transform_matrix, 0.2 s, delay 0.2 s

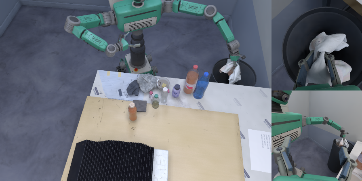R 375 -131 1148, -34 94 -7, 94 33 -10, 116. L 652 707 810, 40 26 -88, 55 -83 0, 4. Base. Camera 1569 -464 2366, -52 14 -84, 30 95 -3
right matrix: 0.071 0.937 -0.341 0.375 0.102 0.333 0.937 -0.131 0.992 -0.102 -0.071 1.148; gripper: 0.116
left matrix: 0.735 0.551 0.395 0.652 0.485 -0.834 0.262 0.707 0.474 -0.001 -0.880 0.810; gripper: 0.004
base: 0.000 0.000 0.000

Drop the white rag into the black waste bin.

right matrix: 0.070 0.937 -0.341 0.374 0.100 0.334 0.937 -0.131 0.993 -0.100 -0.070 1.148
left matrix: 0.734 0.551 0.396 0.652 0.485 -0.834 0.261 0.708 0.475 0.000 -0.880 0.808; gripper: 0.006
